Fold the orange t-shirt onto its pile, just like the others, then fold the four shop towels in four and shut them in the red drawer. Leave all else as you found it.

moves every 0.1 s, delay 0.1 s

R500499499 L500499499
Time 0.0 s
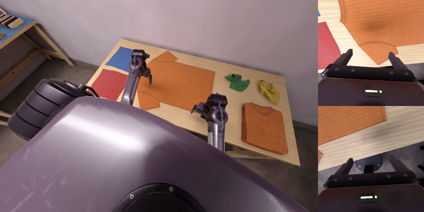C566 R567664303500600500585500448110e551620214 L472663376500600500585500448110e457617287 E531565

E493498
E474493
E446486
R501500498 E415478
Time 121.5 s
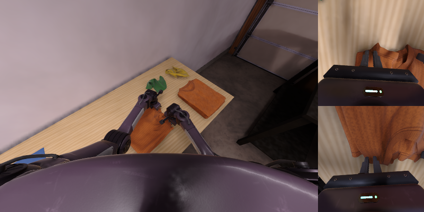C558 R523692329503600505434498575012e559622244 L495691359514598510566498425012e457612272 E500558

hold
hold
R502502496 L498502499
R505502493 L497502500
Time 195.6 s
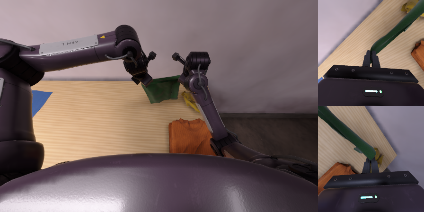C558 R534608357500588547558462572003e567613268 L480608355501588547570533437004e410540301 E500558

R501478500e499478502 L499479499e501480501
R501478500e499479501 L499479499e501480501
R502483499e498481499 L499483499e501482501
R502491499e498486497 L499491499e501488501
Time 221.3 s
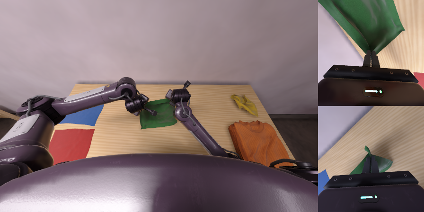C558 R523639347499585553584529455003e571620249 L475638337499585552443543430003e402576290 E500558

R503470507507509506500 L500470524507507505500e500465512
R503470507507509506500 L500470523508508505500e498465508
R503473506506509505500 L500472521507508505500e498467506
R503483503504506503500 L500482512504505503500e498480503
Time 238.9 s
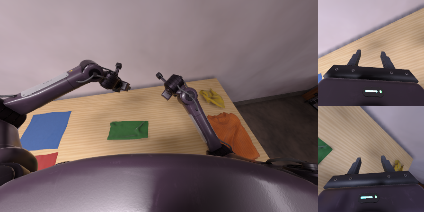C558 R517630353501587550562461568060e564619257 L445630366501582558594519471060e386566278 E500558

B520434449
B519434449
B519434450
B519436451
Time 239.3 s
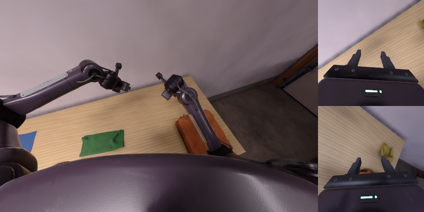C559 R516630352501587550562461568060e563619257 L444630366501582557594520471060e385565277 E500558

B518441454
B516445456
B515450461
B514455466
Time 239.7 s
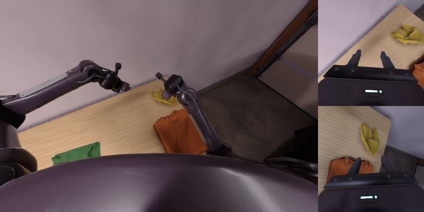C559 R516630352500587550562461568060e562619257 L444630366500582557594520471060e384565277 E500558

B512462471
B510469476
B508477482
B505485488
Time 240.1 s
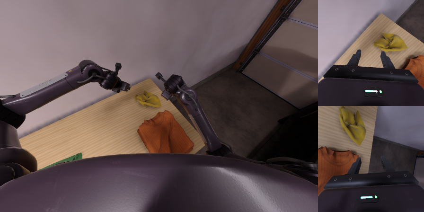C559 R516630352500587550562461568060e561619257 L444629366500582557594520471060e384565277 E500558

hold
hold
hold
hold
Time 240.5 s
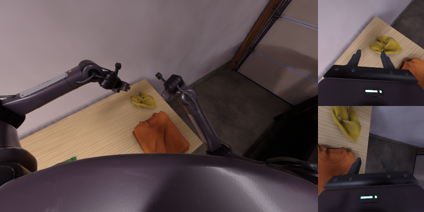C559 R515630352500587550562461568060e561619257 L443629366500582557594520471060e383565277 E500558

hold
hold
hold
hold
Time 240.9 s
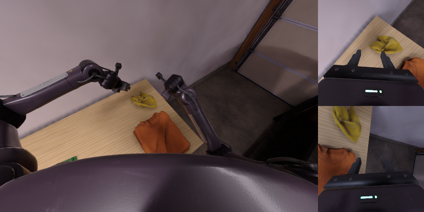C558 R516630353501587550562461568060e563619258 L444630366501582557594519471060e386565278 E500558

hold
hold
hold
R501502499 L501502499
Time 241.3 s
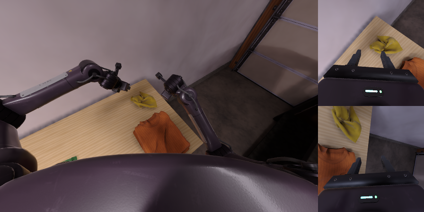C558 R516630353501587550562461568060e563619258 L444630366501582558594519471060e385565278 E500558

R502508499e499508502 L502507499e502509502
R502514499e498516502 L502513499e502516502
R501519499e498520502 L501519499e501521502
R500523499e501520501 L501523499e501523501
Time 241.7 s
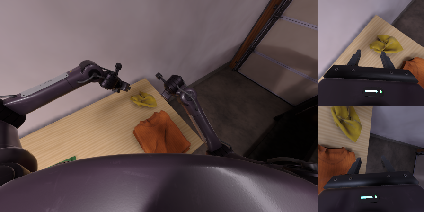C558 R516631353501587550562461568060e563619258 L444630366501582557594520471060e385566278 E500558

R500526499e502520501 L500525498e501523501
R501522499e500520501 L501521499e501522501
R502519499e498520501 L501519499e501521502
R502519498e498520501 L502519499e502521502
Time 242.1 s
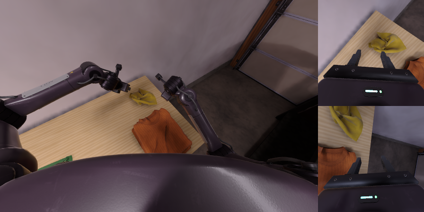C558 R516632353501587550562461568060e564619258 L444631366501582557594520471060e385566278 E500558

R501520498e499520501 L501519499e501521502
R501520499e499520502 L501519499e501521502
R501519499e498520502 L501518499e501521502
R501519499e498520502 L501519499e501521502
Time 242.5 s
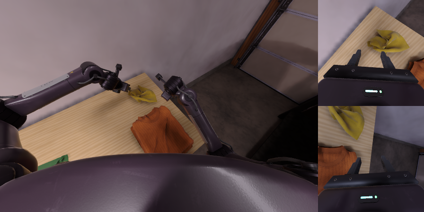C558 R516632353501587550562461568060e564619257 L444631366501582558594519471060e385566278 E500558

R501519499e499520502 L501519498e501521501
R501520499e499520502 L501520499e501521501
R501519499e499520502 L501519499e501521502
R501516499e497520502 L501516499e501520502
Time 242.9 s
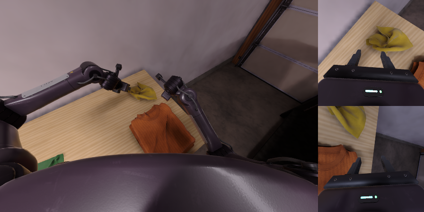C558 R516632353501587550562461568060e564619258 L444631366501582558594519471060e385566278 E500558

R501510499e495517503 L501510499e501516502
R500504499
hold
hold
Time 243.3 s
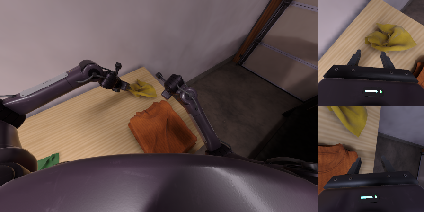C559 R516630353501587550562461568060e562619258 L444629366501582557594519471060e385565278 E500558

hold
hold
hold
Le503511499
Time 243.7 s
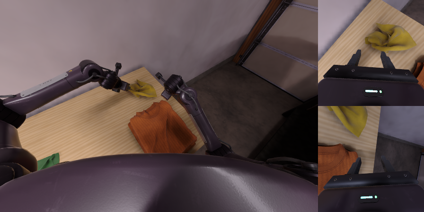C558 R516630353501587550562461568060e563619258 L444630366501582558594519471060e385565278 E500558

Le504521496
Le506525495
Le508526495
Le509526495
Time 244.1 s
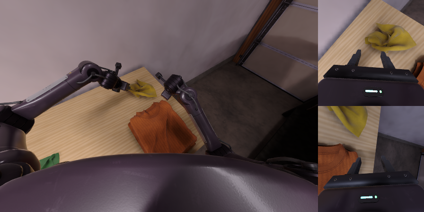C558 R516630353501587550562461568060e563619258 L444630366501582557594519471060e386572276 E500558

Le511527495
L501499499e512527494
Le514527494
Le517527494
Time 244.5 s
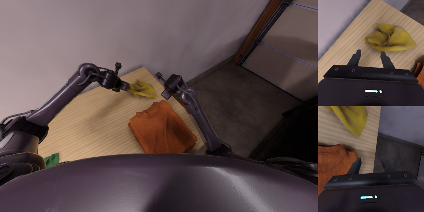C558 R516630353501587550562461568060e562619258 L444629366501582557594519471060e390584273 E500558

Le519528494
Le521528494
Le524527494
Le526526494
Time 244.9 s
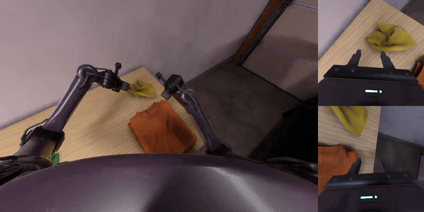C558 R516630353501587550562461568060e562619258 L444629366501582557594519471060e398596270 E500558

Le528524494
Le529522494
Le520514496
hold
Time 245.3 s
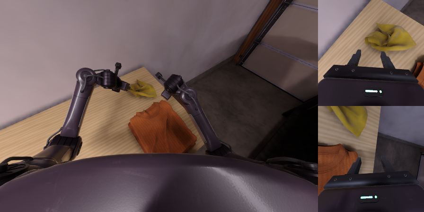C558 R516630353501587550562461568060e562619258 L444630366501582557594519471060e410607267 E500558

hold
hold
hold
hold
Re493500503
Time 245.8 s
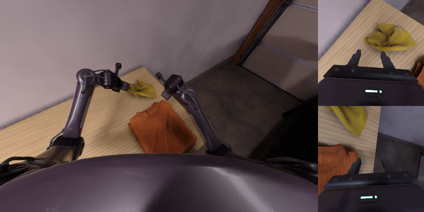C558 R516630353501587550562461568060e563619258 L444630366501582558594520471060e412608266 E500558

hold
R499500501500500500490 L501500501500503502472
R495500505499499501500e489497508 L502501504499509506500
R491500507498499501500 L503501506498514509500
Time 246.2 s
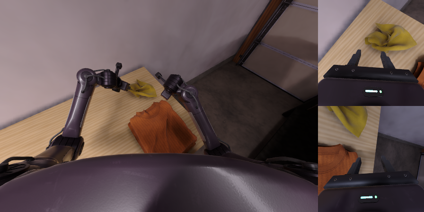C558 R515630354501587550562461568060e561619259 L444630367501582557592522468060e411608267 E500558

R490501508498499501500 L503501507498515509500
R491501508498499501500 L504501506498515509500
R491500507498499501500 L504501506498515510500
R491500507499499501500 L504501506498515510500
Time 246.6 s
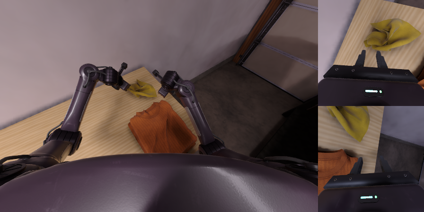C558 R511631357498589546561464570050e556617263 L446631370502584554579533447032e410604271 E500558

R491501508499499501500 L503501507498515509500
R491500508498498502500 L503501507498515509500
R491500508 L503501506498515509500
R491500508499499501500 L503501506498515509500
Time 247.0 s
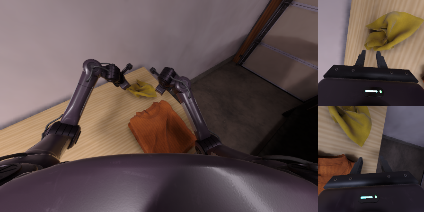C558 R507632361496590544561467572050e552615267 L446632373502586552562540432032e409600276 E500558

R492500507498499501500 L504500506499515509500
R492500507498499501500 L504500507499515510500
R491501507499499501500 L503501507498515510500
R491502507498499501500 L504502507498515509500
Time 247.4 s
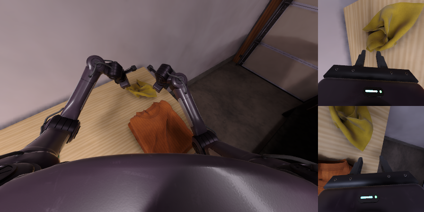C558 R502632365494591541560470574050e548613271 L448633377500587549535546418032e409596281 E500558

R492502506498499501500 L505502507498515509500
R493504505497499501500 L505502507498515508500
R494508503496499501500 L506504508498516507500
R495510501496500501500 L507505509498516507500
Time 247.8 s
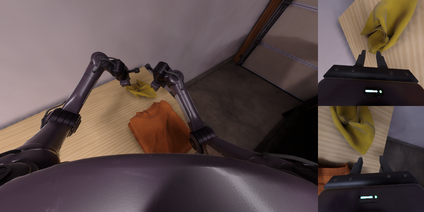C559 R499634368492593537559474576050e545610274 L449635381500589546509545411032e411591286 E500558

R495509501496500500500 L507505510498516507500
R495510501496500500500 L507505510498516507500
R495510500496500501500 L507505509498516507500
R495509500496500501500 L507505509498516507500
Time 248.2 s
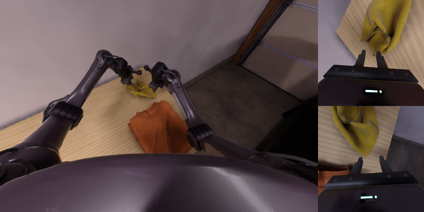C559 R496639369492594532559479578050e543608276 L452637385501590543485542411032e413587290 E500558

R495509501496500500500 L507505509498516507500
R495510501496500500500 L507505509498516507500
R494510501496499501500 L506505509498515508500
R494510500496499501500 L507505509498515507500
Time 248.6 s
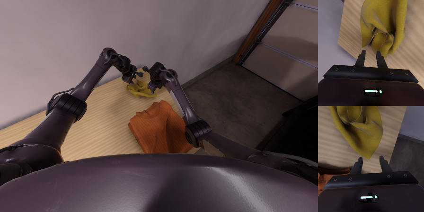C559 R493644370491596525559485579050e540605279 L455641390501592539456535417032e418582295 E500558

R495509501496500500500 L507505509498516507500
R495509501496500500500 L507505509498516507500
R495509500496500501500 L507505509498516507500
R497507499497500501500 L505503506499512506500
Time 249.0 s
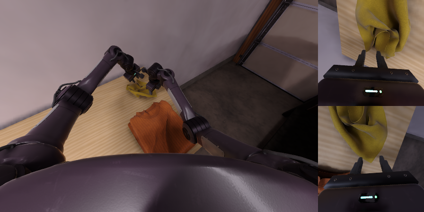C559 R490648371491598518559491580050e538602282 L457644395500594535434526430032e425577300 E500558

L503500502500506503500
R500499499
hold
hold
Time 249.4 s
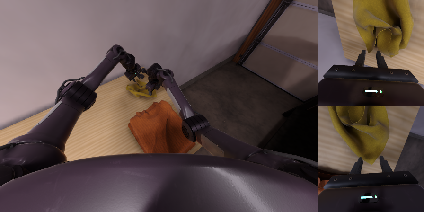C559 R489650371490598516559492581050e537601283 L458644397500594534427523436032e429574302 E500558

hold
hold
L501499497
hold
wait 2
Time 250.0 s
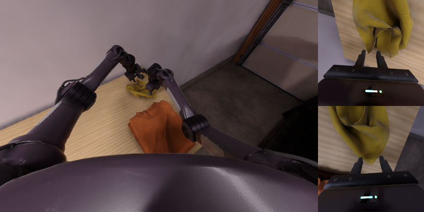C559 R489650371490598517559492581050e537600283 L458644396500594534427523435032e428575302 E500558

R500506500498500500500 L501507501
R499513501497500499500 L501514504
R499514502497500499500 L502517505
R499513501497500500500 L502516505
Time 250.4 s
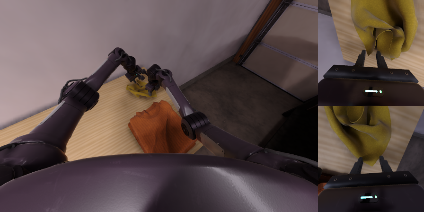C559 R489654372491599513559494581050e536599285 L458649398500594534427523435032e431575303 E500558

R500510500 L502513503
R501507499499500500500 L501508501
R501504498 L501506500
R500504498 L500505500
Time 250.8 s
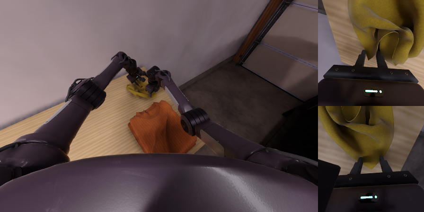C559 R488658372491599510559497581050e535595287 L459655400500594534427523435032e437574304 E500558

R501503498 L500502499
hold
L501499496
hold
